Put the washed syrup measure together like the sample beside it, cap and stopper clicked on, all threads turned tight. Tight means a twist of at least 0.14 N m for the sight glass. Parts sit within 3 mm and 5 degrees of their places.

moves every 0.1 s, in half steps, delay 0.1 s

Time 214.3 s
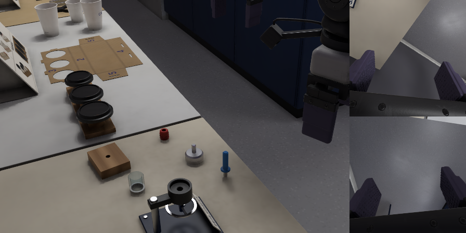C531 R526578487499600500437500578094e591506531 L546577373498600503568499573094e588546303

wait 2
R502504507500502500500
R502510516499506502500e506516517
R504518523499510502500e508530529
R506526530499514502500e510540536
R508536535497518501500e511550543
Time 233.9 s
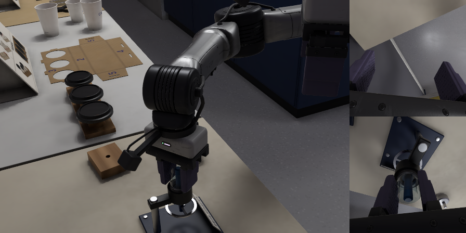C531 R490619395500600500430500572032e526578468 L537557370498600502523498597094e590532309

R499504502500612500500
R499504502500612500500
R499504502500614500500
R499504502500614500500
R499504502500612500500
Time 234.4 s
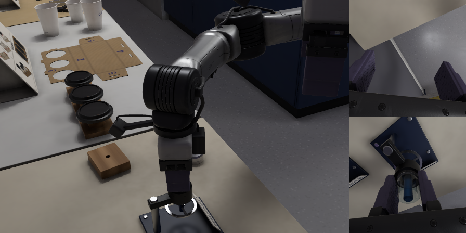C531 R490619395500600500514500599032e527579467 L537557370498600502523498597094e590532309

R499504502500612500500
R499504502500614500500
R499504502500614500500
R501504503500610500500
R501504503500590500500
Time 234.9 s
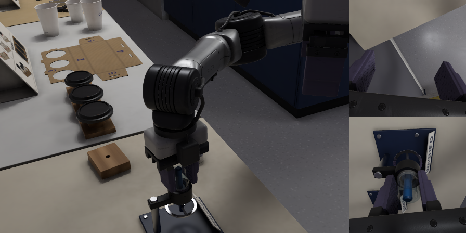C531 R490619395500600500591500541032e527582467 L537557370498600502523498597094e590532309

R499504502500566500500
R499504502500538500500
hold
hold
hold
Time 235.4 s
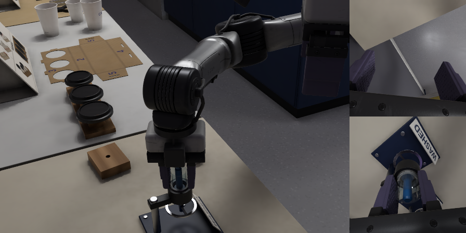C531 R491619395500600500600500492032e527583467 L537557370498600502523498597094e590532309

R499504502500502500510
R499504502500502500508
hold
hold
hold
hold
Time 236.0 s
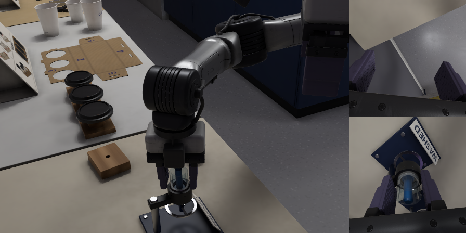C531 R490619395500600500600500491040e527583467 L537557370498600502523498597094e590532309

R500498500500488500500
R500498500500468500500
R500500500500442500500
R501500498500418500500
R501500498500402500500
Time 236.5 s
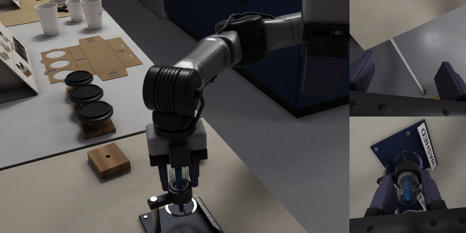C531 R490619395500600500598500521040e527583467 L537557370498600502523498597094e590532309

R500498500500398500500
R500498500500398500500
R500498500500396500500
R500500500500396500500
R500500500500396500500
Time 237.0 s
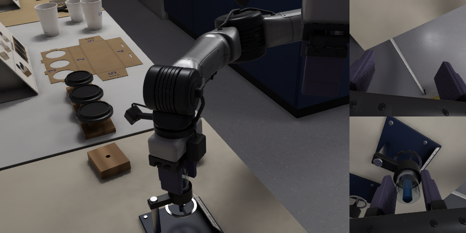C531 R491619395500600500533499594040e527580467 L537557370498600502523498597094e590532309

R501500498500398500500
R501500498500398500500
R500500500500396500500
R500500500500396500500
R500500500500398500500
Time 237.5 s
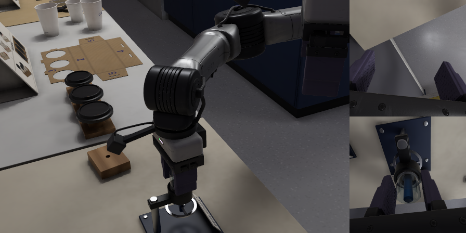C531 R491619395500600500443500582040e526578468 L537557370498600502523498597094e590532309

R500500500500398500500
R500498500500396500500
R500498500500396500500
R500498500500396500500
R500500500500398500500
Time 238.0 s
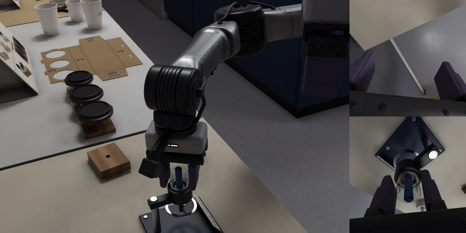C531 R491619395500600500401500513040e526577468 L537557370498600502523498597094e590532309

R500500500500408500500
R500500500500428500500
R500500500500454500500
R500500500500480500500
hold
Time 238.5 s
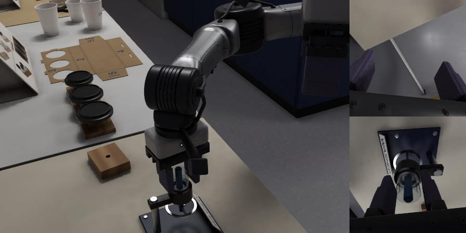C531 R491619395500600500413500450040e526576468 L537557370498600502523498597094e590532309

hold
R500500500500500500486
hold
hold
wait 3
R502500501500504500500
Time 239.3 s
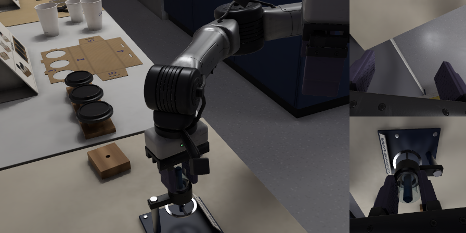C531 R491619395500600500413500450032e526576468 L537557370498600502523498597094e590532309

R502500501500522500500
R502500501501544498500
R502500501501570498500
R502500501500590500500
R502500501500600500500
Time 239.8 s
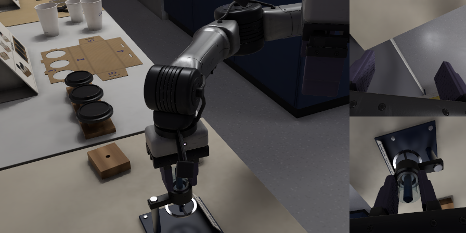C531 R491619395500600500402500478032e526576468 L537557370498600502523498597094e590532309

R502500501498604499500
R502500501498604499500
R502500501498604499500
R503500499498604499500
R503500499498604499500
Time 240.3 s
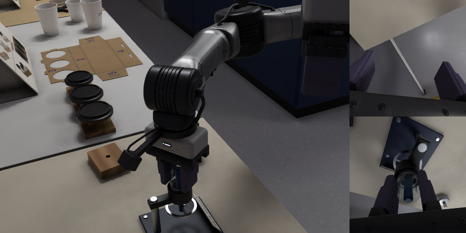C531 R490619395500600500430499571032e526578468 L537557370498600502523498597094e590532309

R503500499498604499500
R503502499498604499500
R503502499498604499500
R503502499498602499500
R503502499498602499500
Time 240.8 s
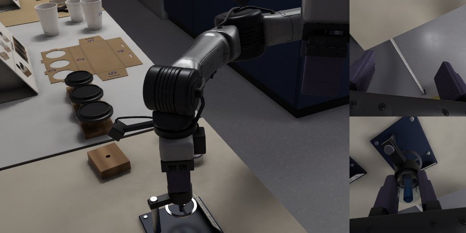C531 R490619395500600501517499599032e527580467 L537557370498600502523498597094e590532309

R503502499498604499500
R503502499500604500500e501500503
R503502499500602500500
R503502499497602501500
R503502499499600502500
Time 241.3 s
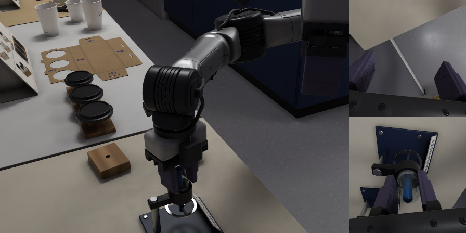C531 R490619395500600500585499553032e527580467 L537557370498600502523498597094e590531309

R503502499500582500500
R501502498500560500500
R501502498500532500500
R501502498499512502500
hold
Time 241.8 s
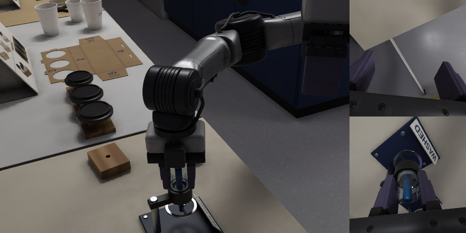C531 R491619395500600500600500491032e527582467 L537557370498600502523498597094e590531309

hold
R501502498500498500510
R501502498500498500508
hold
hold
R500498500499496502500
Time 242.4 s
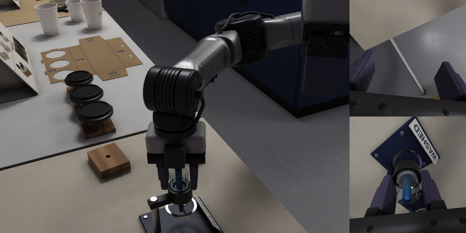C531 R491619395500600500600500491042e527582467 L537557370498600502523498597094e590532309

R500498500500480500500
R500500500500456500500
R500500500500428500500
R500500500500408500500
R499498502500398500500
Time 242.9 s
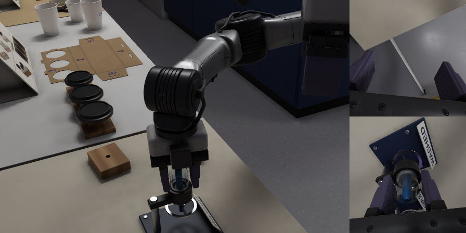C531 R491619395500600500595500530040e527581467 L537557370498600502523498597094e590531309

R500500500500396500500
R500500500500394500500
R500500500500394500500
R500498500500394500500
R500500500500394500500
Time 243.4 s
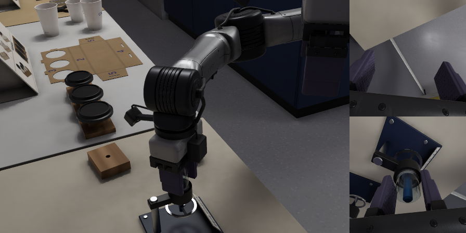C531 R491619395500600500540500592040e527579467 L537557370498600502523498597094e590531309

R500500500500396500500
R500500500500396500500
R500500500500396500500
R500500500500394500500
R499500502500394500500
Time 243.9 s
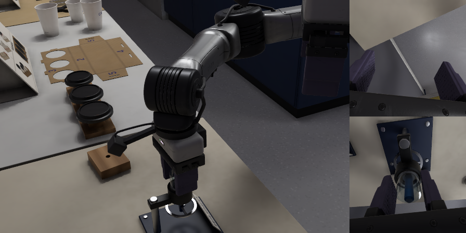C531 R491619395500600500448500586040e526578467 L537557370498600502523498597094e590531309

R500498500500394500500
R500498500500396500500
R500500500500396500500
R500502500500394500500
R500500500500398500500
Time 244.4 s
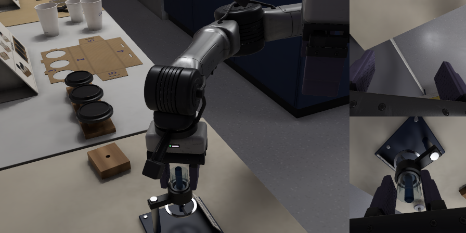C531 R491619395500600500400500498040e526576468 L537557370498600502523498597094e590531309

R500498500500416500500
R500500500500440500500
R500500500500468500500
R500500500500488500500
hold
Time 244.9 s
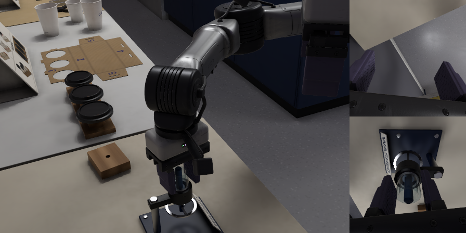C531 R491619395500600500417500445040e526575468 L537557370498600502523498597094e590531309

hold
R500500500500502500486
hold
hold
hold
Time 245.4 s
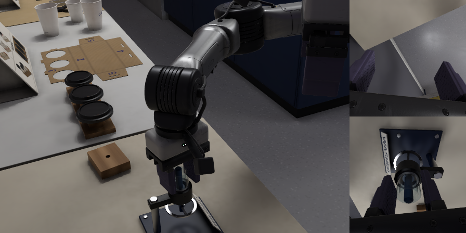C531 R491619395500600500417500445039e526575468 L537557370498600502523498597094e590531309

hold
hold
R499500502500502500500
R499500502500520500500
R499500502500544500500
R500500500500570500500
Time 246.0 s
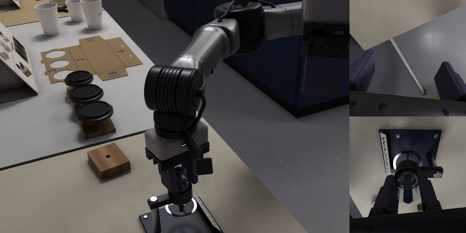C531 R491619394500600500414500449032e526575468 L537557370498600502523498597094e590531309

R502500501500590500500
R502500501498600499500
R502500501498604499500
R502500501500604500500
R502500501500604500500
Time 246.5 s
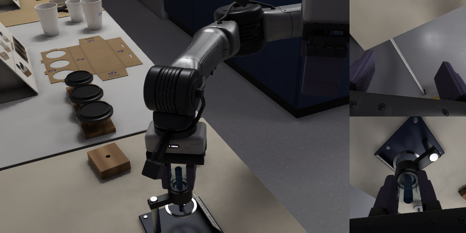C531 R490619394500600500403500526032e526577468 L537557370498600502523498597094e590531309

R504500501500604500500
R504500501500604500500
R504500501498602499500
R504500500498602499500
R504500500500602500500
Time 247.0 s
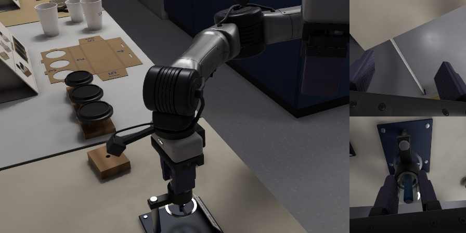C531 R490619395500600500464500593032e526578468 L537557370498600502523498597094e590531309

R504500500498602499500
R504500500498604499500
R504500500498604499500
R505500498498602499500
R503500497498602499500
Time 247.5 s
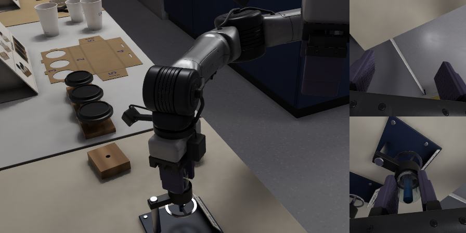C531 R490619395500600500554500584032e527580467 L537557370498600502523498597094e590531309

R503500497498604499500
R503500497500602500500
R503500499500586500504
R502500501500562500500
R502500501500536500500
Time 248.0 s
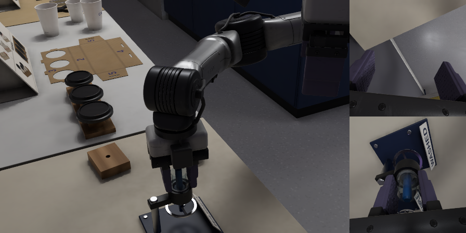C531 R491619394500600500599500514033e527582467 L537557370498600502523498597094e590531309

R502500501500514500500
hold
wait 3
R502500501500500500530
hold
hold
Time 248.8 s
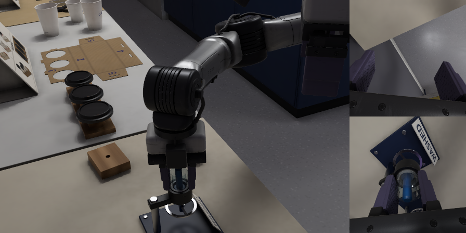C531 R491619394500600500600500498032e527583467 L537557370498600502523498597094e590531309

hold
hold
hold
hold
hold
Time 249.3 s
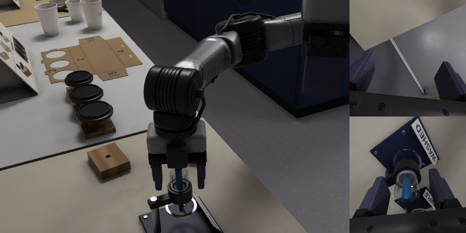C531 R491619395500600500600500498062e527583467 L537557370498600502523498597094e590531309

R500490500
R500468500
R501448509501492503500
R503440527499476508500
R508454550500454517500
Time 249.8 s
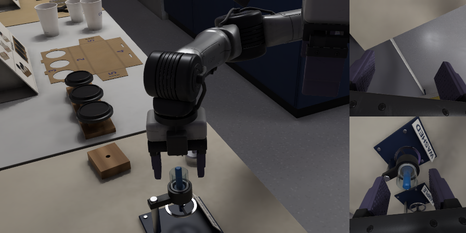C531 R491610397497600500600503506062e527578469 L537557369498600502523498597094e590531309

R512478573501434524500
R514502585506420528500
R513514589512416530500
R514522587516418532500e532492611
R514530587518420531500e539498605
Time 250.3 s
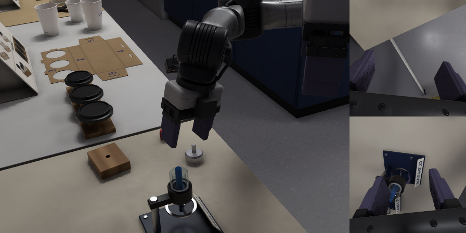C531 R494609416476597497575521562062e530577491 L537557370498600502523498597094e590532309

R515538589524420531500e546500604
R515548587528422532500
R515554583530426533500
R513554576529434531500
R510546562527448525500
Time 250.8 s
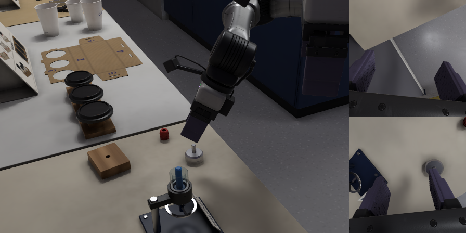C531 R498622440450586492505512599062e545578521 L537557370498600502523498597094e590532309

R508536546522462519500
R504522527515476512500
hold
hold
hold
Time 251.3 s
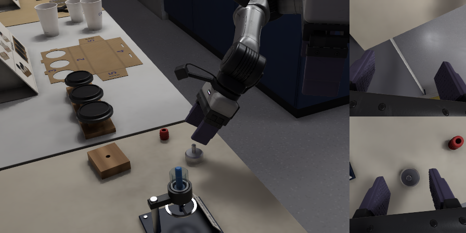C531 R499627447443582491485500599062e550578527 L537557370498600502523498597094e590532309

R500500500
R500504500
R494522500
R488540498
R486552497
R486554497
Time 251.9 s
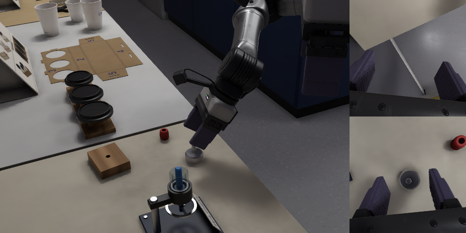C531 R498633446443582492485500599062e550581526 L537557370498600502523498597094e590532309

R487546499e494512489
R490536498
R494518500
R498506499
hold
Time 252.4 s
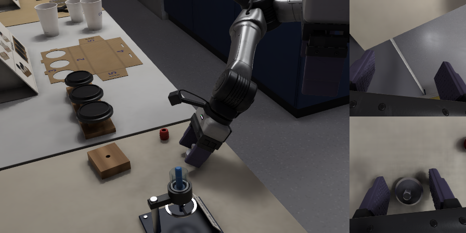C531 R495642446443582491485500599062e549584524 L537557370498600502523498597094e590531309

hold
R500500500500500500460
R500500500500500500460
R500500500500500500460
R500500500500500500460
R500500500500500500460
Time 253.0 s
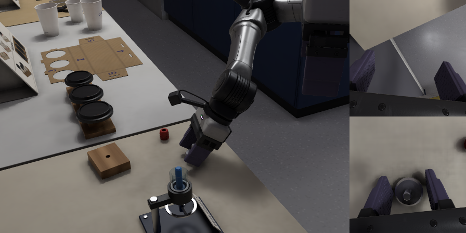C531 R495642446443582491485500599044e549584524 L537557370498600502523498597094e590531309

R500500500500500500490
R500500500500500500490
R500500500500500500490
R501488498
R500468496
R495446479
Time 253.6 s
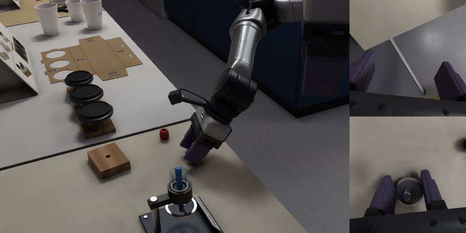C531 R495639446443582492485500599041e548583524 L537557370498600502523498597094e590531309

R491434451500498500500
R490426427500496500500
R486420413500494500500e452474436
R486418409
R485416406500496500500
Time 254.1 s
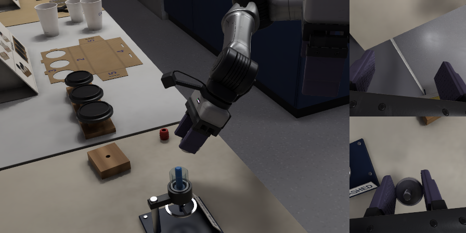C531 R493622430444582490482500598041e541579515 L537557370498600502523498597094e590532309

R484422402500494500500
R483428399500494500500
R485446400499494502500
R486468404499494502500
R488492420499494502500
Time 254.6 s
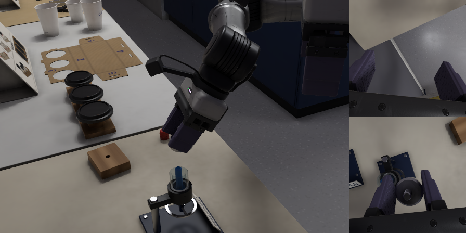C531 R488604402444582487477500597041e529573488 L537557370498600502523498597094e590532309

R493510446e489496451
R496516473500498500500e496502477
R499510491
hold
hold
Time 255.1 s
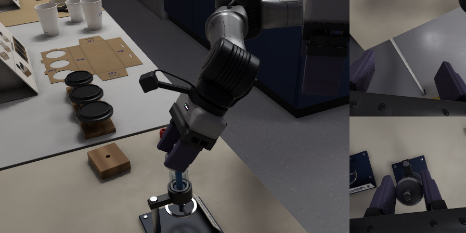C531 R487606394444582486475500597041e527573481 L537557370498600502523498597094e589531309

hold
R500508500
R500518500
R500524500
R500520500
R500518500
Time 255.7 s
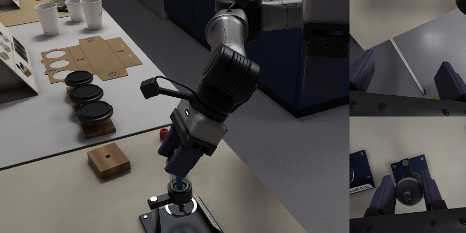C531 R487609394444582486475500597041e527574481 L537557370498600502523498597094e589531309

R500518500
R500520500
R500522500
R500518500
R499514502
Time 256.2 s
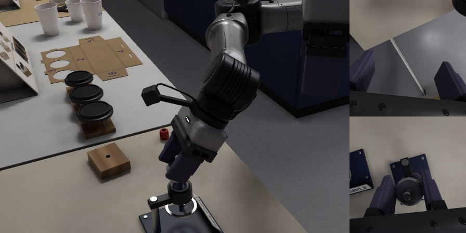C531 R487611394444582485475500597041e528576481 L537557370498600502523498597094e589531309

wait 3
R500504500
R500498500
R500496500
hold
hold
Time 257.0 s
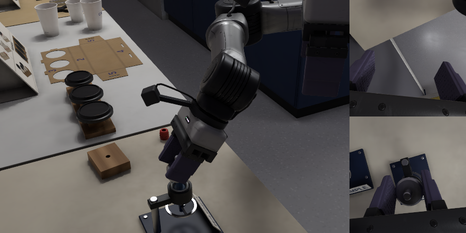C531 R487611394444582486475500597041e528576481 L537557370498600502523498597094e590531309

hold
hold
R500500500
R500504500
hold
hold
R500504500500500500514
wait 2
R500504500
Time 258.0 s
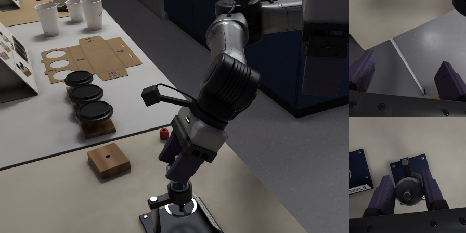C531 R487612394444582486475500597048e528576481 L537557370498600502523498597094e589531309

hold
hold
R504490501
R509472504
R514452508500502500500
R516436515500504500500
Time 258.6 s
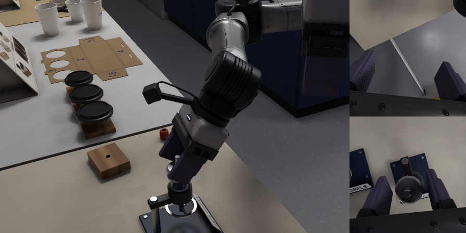C531 R488609394444582486475500597055e528575481 L537557370498600502523498597094e590531309

R511438539500508500500e504464529
R498456572500512500500e512472558
R488486598501514498500e520490576
R486516608501514498500e527504586
R487538606500512500500
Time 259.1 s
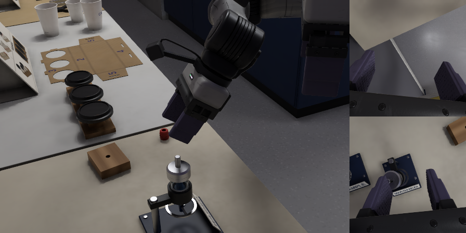C531 R489597408443582490483500599055e530569492 L537557370498600502523498597094e590531309

R487550604500510500500
R487552604500510500500
R485552604500510500500
R485554604500510500500
R485554604500510500500e549508568
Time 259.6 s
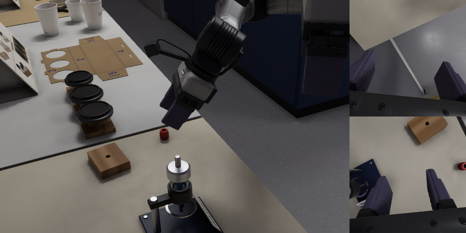C531 R486609436443582496493500600055e540574514 L537557370498600502523498597094e590532309

R487552600500508500500e549504562
R487548596501508503500e546502554
R489542584502508501500
R493534568500506500500
R494524549500504500500
